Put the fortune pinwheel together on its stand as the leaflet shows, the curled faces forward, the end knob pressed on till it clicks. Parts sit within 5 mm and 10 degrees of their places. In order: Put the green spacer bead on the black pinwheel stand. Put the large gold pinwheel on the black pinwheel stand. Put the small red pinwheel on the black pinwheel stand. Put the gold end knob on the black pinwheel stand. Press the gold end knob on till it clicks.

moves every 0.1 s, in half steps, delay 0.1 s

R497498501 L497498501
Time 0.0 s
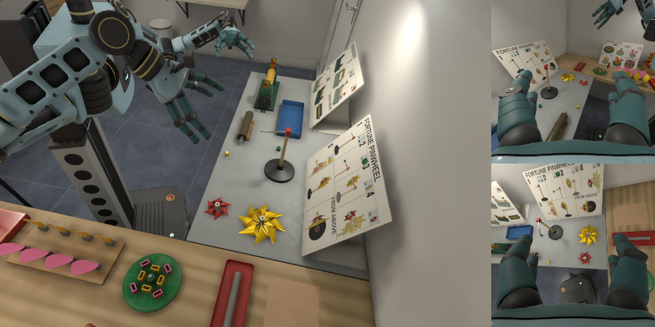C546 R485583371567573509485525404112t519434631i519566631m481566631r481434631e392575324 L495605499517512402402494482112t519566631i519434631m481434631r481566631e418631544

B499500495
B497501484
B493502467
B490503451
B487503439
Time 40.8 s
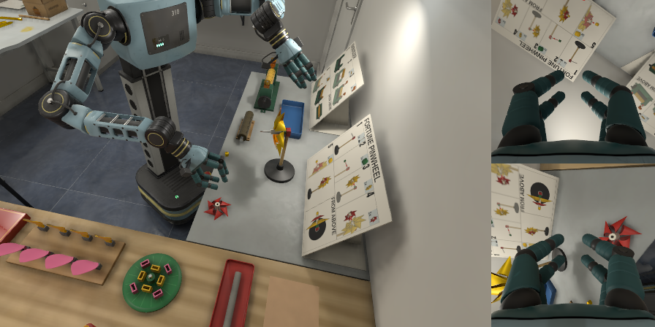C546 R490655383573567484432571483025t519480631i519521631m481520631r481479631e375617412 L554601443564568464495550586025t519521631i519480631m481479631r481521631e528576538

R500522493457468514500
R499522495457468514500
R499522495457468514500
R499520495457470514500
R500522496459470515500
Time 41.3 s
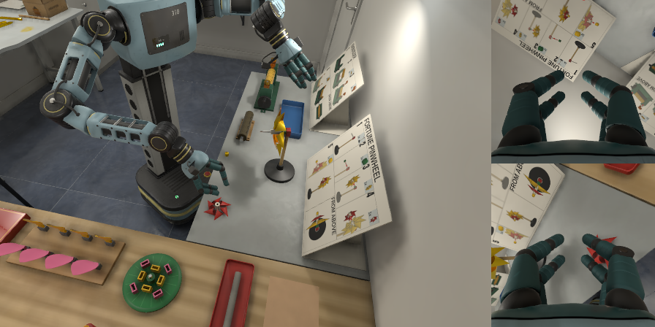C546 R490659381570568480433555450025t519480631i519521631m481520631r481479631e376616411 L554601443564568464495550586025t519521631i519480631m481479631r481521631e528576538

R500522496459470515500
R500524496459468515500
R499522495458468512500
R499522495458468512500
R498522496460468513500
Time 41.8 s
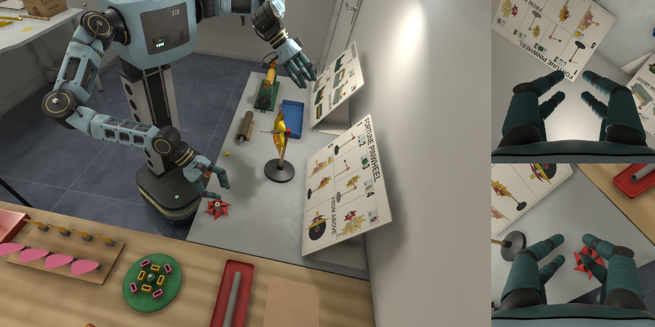C546 R490665379569568475444528422025t519480631i519521631m481520631r481479631e378616411 L554601443564568464495550586025t519521631i519480631m481479631r481521631e528576538

R498520496460470513500
R499520497462472513500
R499516497469478509500
R501512498477482507500
R498506499485488505500
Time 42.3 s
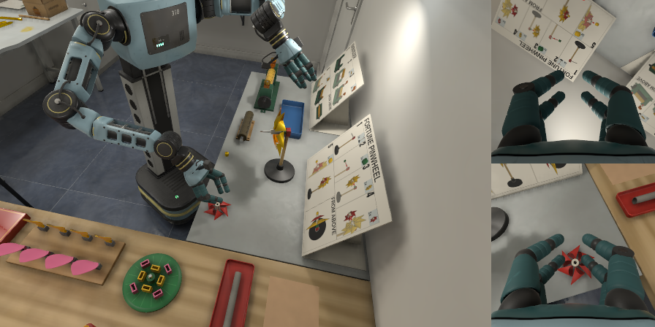C546 R490668378568567471457506410025t519480631i519521631m481520631r481479631e378616411 L554601443564568464495550586025t519521631i519480631m481479631r481521631e528576538

hold
hold
hold
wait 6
R501506503
R501516503
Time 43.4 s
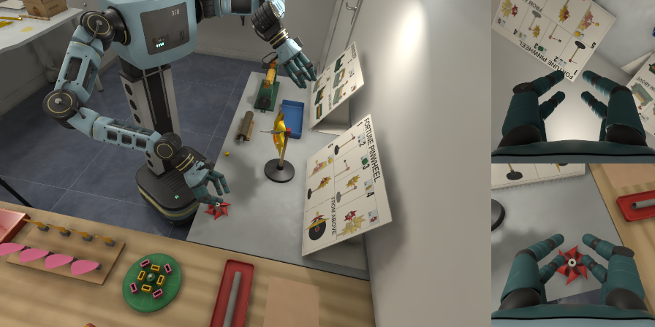C546 R490669378568567471461501408025t519480631i519521631m481520631r481479631e379616411 L554601443564568464495550586025t519521631i519480631m481479631r481521631e528576538

R500532504499502502500
R500540504
R500542504
R500538504
R500528504
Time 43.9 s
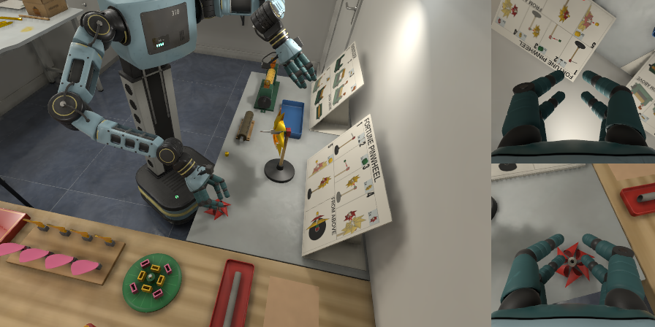C546 R490676378568567470460500408025t519480631i519521631m481520631r481479631e380619412 L554601443564568464495550586025t519521631i519480631m481479631r481521631e528576538

R499518502
R499510502
hold
hold
hold
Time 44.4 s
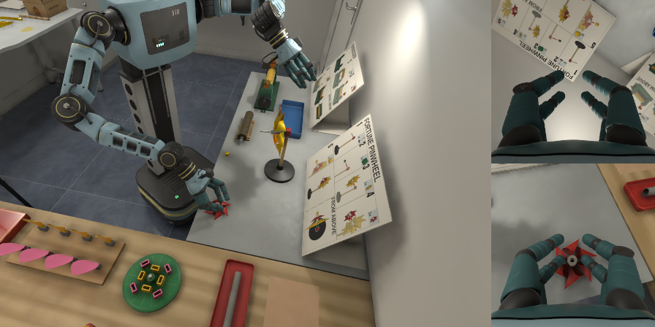C546 R490679378568567470460500408025t519480631i519521631m481520631r481479631e381620413 L554601443564568464495550586025t519521631i519480631m481479631r481521631e528576538

hold
Rt500506500i500496500m500494500r500505500
hold
Rt500506500i500496500m500494500r500505500
Rt500506500i500496500m500494500r500505500
Rt500506500i500496500m500494500r500505500
Rt500506500i500496501m500499500r500501500
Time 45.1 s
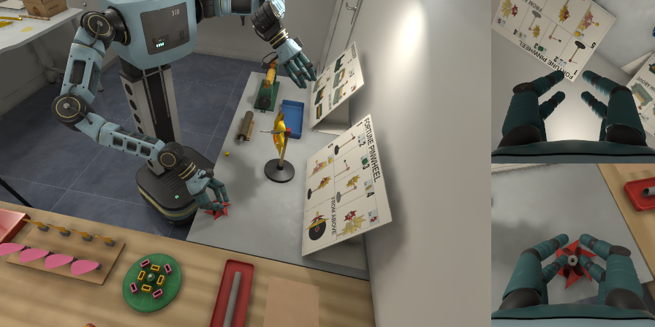C546 R490679378568567470460500408013t519487631i519516631m481514632r481484631e381620413 L554601443564568464495550586025t519521631i519480631m481479631r481521631e528576538

Rt500506499i500496500
Rt500505500i500495500
Rt500503500i500494500m500499499
Ri500495500
R499494502i500495500
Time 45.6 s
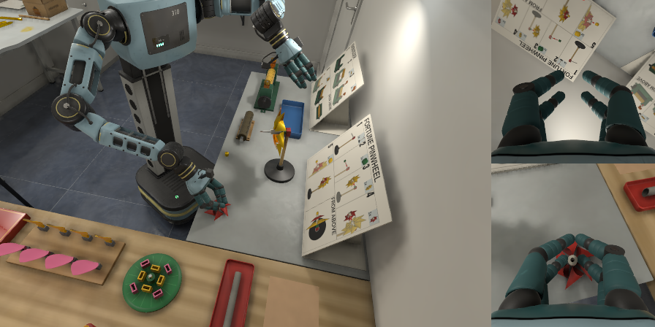C546 R490679378568567470460500408000t519495631i519510631m481514632r481484632e381620413 L554601443564568464495550586025t519521631i519480631m481479631r481521631e528576538

R499488502t500503498i500496498m500495498r500505498
R500476504501502498500t500504498i500495497m500493498r500507498
R500466507504504498500m500493498r500506498
R502458513508508498500
R503454518514514496500
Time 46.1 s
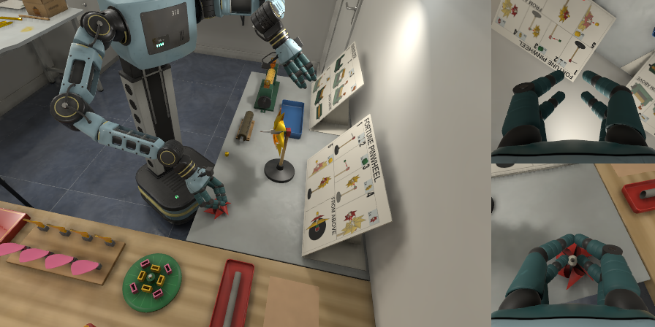C546 R490676378568567470459501409000t519496631i519508631m481513631r481485631e380619412 L554601443564568464495550586025t519521631i519480631m481479631r481521631e528576538

R505456526522522494500
R507462532530530492500
R509466536533534492500
R510470538536536491500i500496498
R509472540536536491500
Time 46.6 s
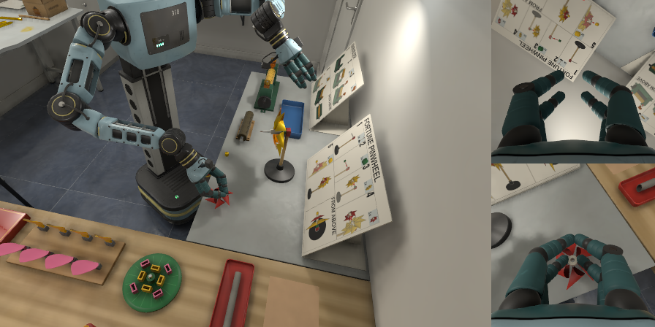C546 R491669383566569470446516417000t519496631i519508631m481513631r481485631e380619412 L554601443564568464495550586025t519521631i519480631m481479631r481521631e528576538

R509472540538536490500
R509472540538536490500
R511472541538536490500t500502499
R509472540537538492500
R509472540536538491500
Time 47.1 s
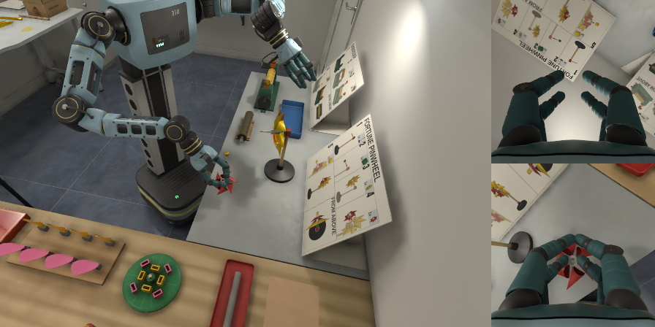C546 R493663390563572473430538439000t519496631i519509631m481513631r481485631e382622414 L554601443564568464495550586025t519521631i519480631m481479631r481521631e528576538

R509472540536538491500e519510504
R509472540536536491500i500496498
R509472540537536492500
R509472540538536490500
R509472540538536490500
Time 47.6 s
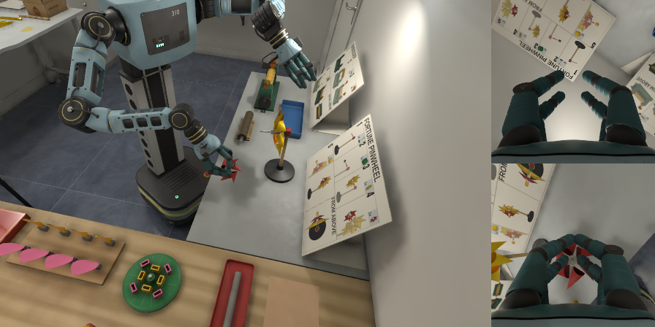C546 R494658398561575475421554470000t519496631i519509631m481513631r481485631e385624415 L554601443564568464495550586025t519521631i519480631m481479631r481521631e528576538

R509472540538536490500
R509472540537536492500
R508472537537538492500
R510472538536538491500
R510472538536538491500i500497499
